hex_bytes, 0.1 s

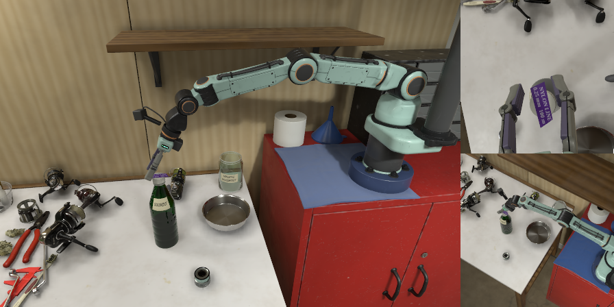R -200 414 660, -50 87 -6, -12 0 99, 34. Camera 661, 0 49 87, 100 0 0

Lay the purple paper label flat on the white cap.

7EC80271B800800800A13
